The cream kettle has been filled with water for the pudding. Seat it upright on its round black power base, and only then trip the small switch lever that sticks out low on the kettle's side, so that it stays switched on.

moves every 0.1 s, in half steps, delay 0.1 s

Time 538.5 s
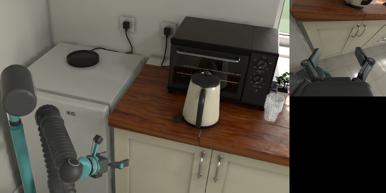C533 R479732497560539570580480443096e404720544

hold
R500494500
R500482500e500482500
R500466500e500464500
R500454500e500454500
R500446500e500456498
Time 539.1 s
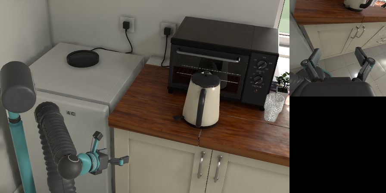C533 R479726497560539570580480443096e404716544

R500452500e500458498
R500456500e500458500
R500460500e500458500
R500462500e500458500
R500472500e500458500
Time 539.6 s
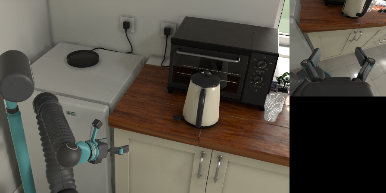C533 R479714497560539570580480443096e404704544

R500486500
hold
hold
hold
hold
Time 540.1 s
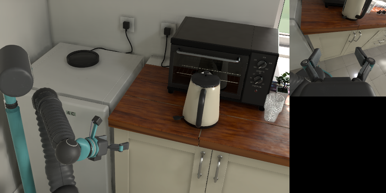C533 R479711497560539570580480443096e404699544

R509492491
R522486483504500499500
R542478473508500497500
R559472466509500495500
R578470462513502492500
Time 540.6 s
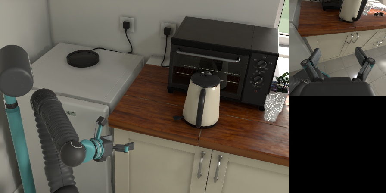C533 R485708493560536571580481442096e405697538

R593470468519504491500
R604472478522508489500
R607476486522514487460
R607476496522518487460
R606476506522520487460
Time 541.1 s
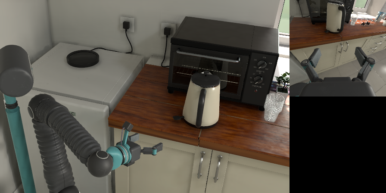C533 R511701487567518572574485435096e409691520

R605474516520524487500
R602470524520528487460
R597466529518530488470
R590462534515532490500
R579454541513536490500
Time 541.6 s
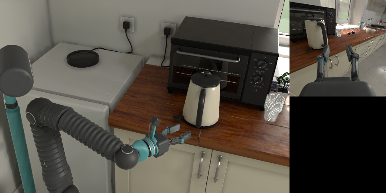C533 R539693493582500557557491418050e409690511

R567450545511538491500
R552446547511538495500
R538444549510538497500
R519440551508538499500
R504446549507536505500
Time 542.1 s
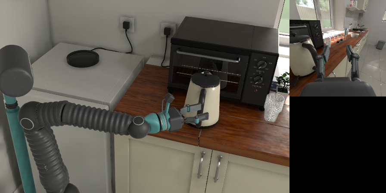C533 R554679506596491527527498404050e404690506

R493462537507528507500
R489470525506520503500
R488474517504514503500
R489480519503512506500
R489486521503512508500
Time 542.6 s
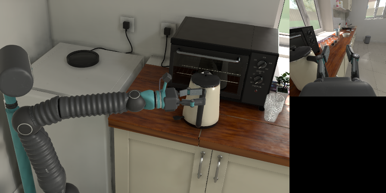C533 R552670514600494506507503400050e400691499

R480484528506516513500
R467482536508522519500
R460490543509524525500
R460504543506522529500
R462516543506518533500
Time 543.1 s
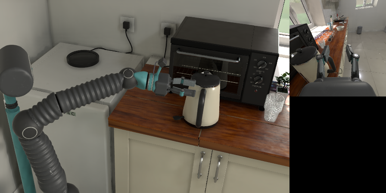C533 R545667523599511489488508401050e402691493

R468528544506516533500
R476544545503516535500
R483554548501514534500
R494560546500512532500
R503564541500512528500
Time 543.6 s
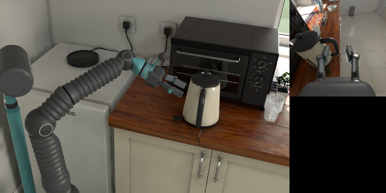C533 R537677536588540476472505404050e413689494

R508552529501510522500
R508536519500506514500
R505518509499504508500
R503510504
hold
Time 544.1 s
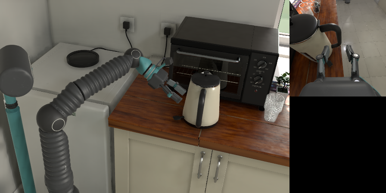C533 R538687541580553470465500406050e422688500

R500502500
hold
hold
R511500495
R522502489
R541504481
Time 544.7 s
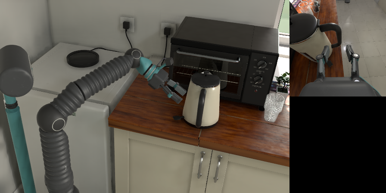C533 R539687541580553470465500406050e422688501

R554506475500502500500
R562516474
R560522474
R554526477
R543526482
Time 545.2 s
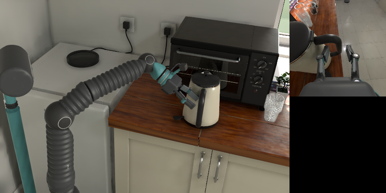C533 R551690536579553470464500407050e428688505

R532522488
R521516491
R511508495
R504502499
hold
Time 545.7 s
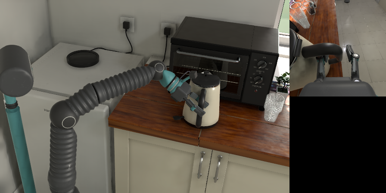C533 R561696532579553470464500407050e432689506

R500500500500500500460
R498498500500500500460
R500500500500500500460
R500500500500500500460
R500500500500500500469
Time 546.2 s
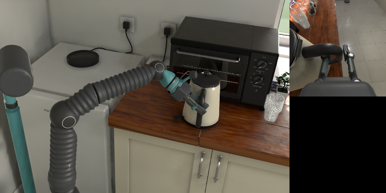C533 R561696532579553470464500407025e432689506

hold
hold
hold
hold
R500486500508502497500
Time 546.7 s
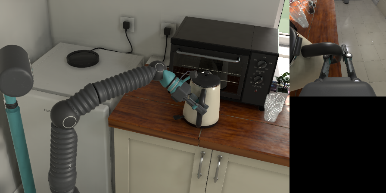C533 R561696532579553468464496407022e432689506

R500472500509502495500
R497452496509500493500
R493442491511498491500
R491446489515500492500
R493458491
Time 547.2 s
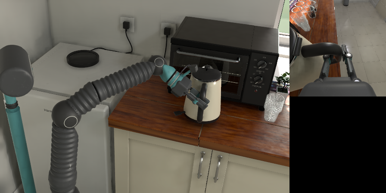C533 R561688531580551468464497407022e433689507

R497476496
R498490498
hold
hold
R496492501512500498500
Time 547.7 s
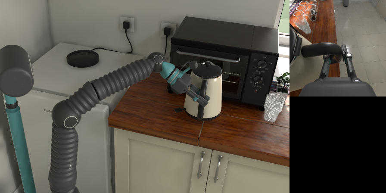C533 R560685530580551468464498407022e433689507

hold
R492494503513498496500
R483496506513496496500
R466492512510494497500
R451492518510490497500
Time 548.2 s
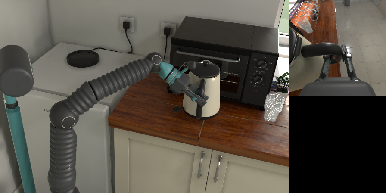C533 R558685530581551470465500406022e431689506

R434492523510486497500
R415490529510482497500
R403490533510480497500
R394492536510478499500
R392492540510478499500
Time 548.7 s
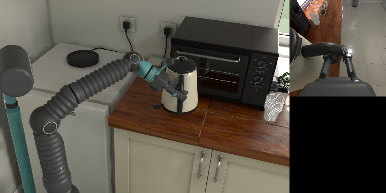C533 R538684538585550483480500402022e416689497

R393492546510478499500
R396492553510476501500
R400492557510476501500
R403492564510476501500
R406494570510476501500
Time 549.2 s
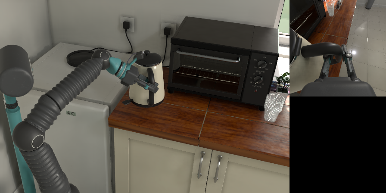C533 R510683551587549500501499400022e406692480

R413494577510476503500
R418494582508478503500
R426496589508478503500
R429496595508478503500
R436494598508478503500
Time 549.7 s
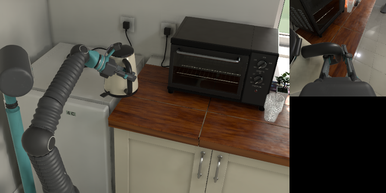C533 R488683572586548518522497403022e416692474

R442496603508478503500
R449496606508480503500
R453496609508480503500
R459496610508480503500
R461494610508482503500
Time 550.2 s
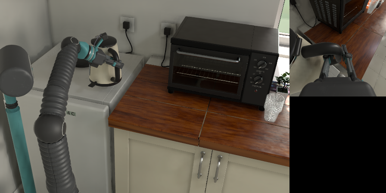C533 R473683600581548534541496409022e423689488

R463494612505482505500
R461496612505480505500
R461496610508480503500
R461494610508482503500
R463496610507482505500
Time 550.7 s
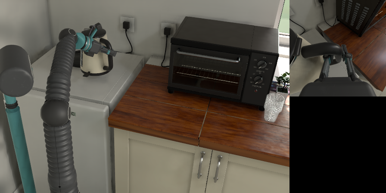C533 R463683629574548546555495417022e423689509

R461496610507480505500
R461494608505480505500
R461494608505482505500
R464494606507482505500
R464494600507482505500
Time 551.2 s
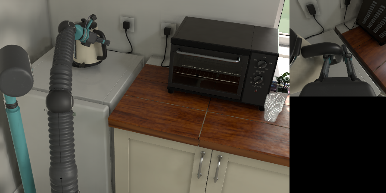C533 R453684658566549558569493428022e421693534

R470496587505486505500
R474500571505490507500
R483502552507492507500
R488500531
R494498515
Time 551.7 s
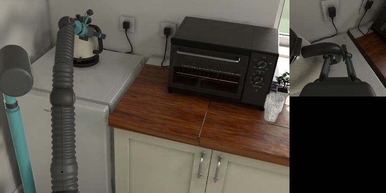C533 R446685678559548564576493435022e419703556

R495496505
hold
R499492496505500511500
R501494496502500514500
R500494498
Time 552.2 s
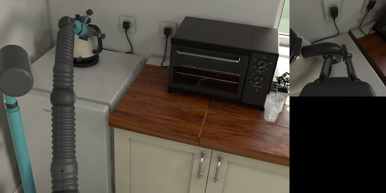C533 R445686680559549564576493436022e418705559

hold
hold
R499500496507500511500
R499508496508500513500
R499512496
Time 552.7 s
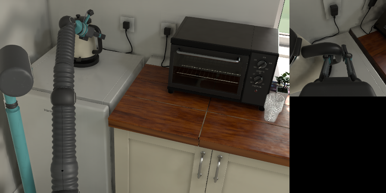C533 R445687680558551564576495435022e419706560

R499514496507500511500
R499512496
R499508496
R498504498
R500504498500500502528
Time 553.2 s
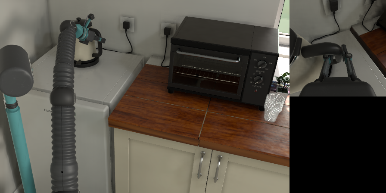C533 R445692680557551564576497435022e419703555

hold
hold
hold
hold
hold
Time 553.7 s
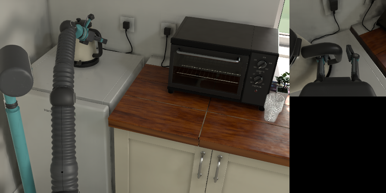C533 R445692680557551564576497435050e419703555

hold
hold
R491500491
R481500479
R467498461
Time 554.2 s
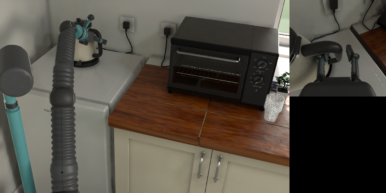C533 R444692678557552564576497435050e419702554

R454504449498500500460
R437512441498500502460
R425528445497500504460
R419544455497500506500
R422556465495500507500
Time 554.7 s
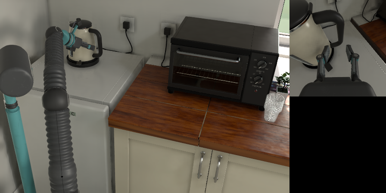C533 R429696665556553564576498435045e416695539

R429556474495500507462
R438546478497500506500
R458534484497500504500
R475520491497500504500
R486510496
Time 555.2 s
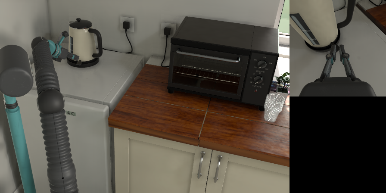C533 R413708659554556563576500435008e413694533

hold
hold
R500500500
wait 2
R507504507
R514508516
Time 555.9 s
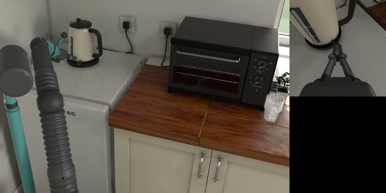C533 R412710659553557562576500435000e412694533

R521514523
R521518523
R514522516
R507522507
R502522500
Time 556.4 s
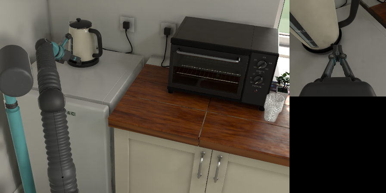C533 R416714664553557562576500435000e413695536

R500518500
R500512500
hold
R500500498
hold
R500496498
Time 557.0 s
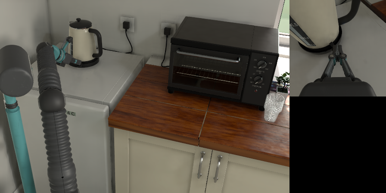C533 R416718664553557562576500435000e413694536

R498488498
R495476493500500500540
R489460480500500500540
R485450464500500500540
R478450441500500500540
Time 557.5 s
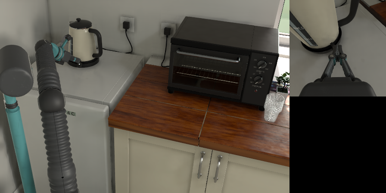C533 R415713662553557562576500435000e413694535

R472458424500500500540
R472462422500502500540
R477470432500502500540
R484480451498500500539
R490486468
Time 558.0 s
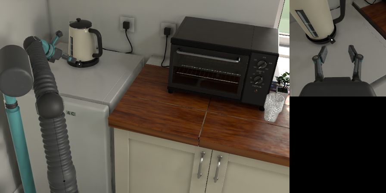C533 R408702644553557563576500435071e415690521

R494494487
hold
hold
hold
hold
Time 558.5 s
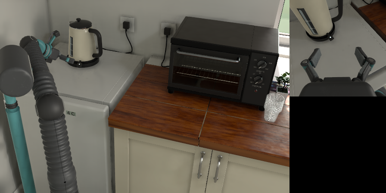C533 R407700640553557562576499435096e416690519

hold
hold
hold
hold
hold
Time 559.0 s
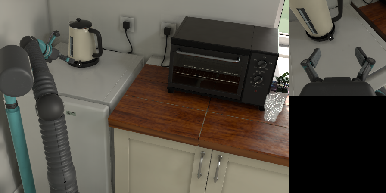C533 R407700640553557562576499435096e416690519

done
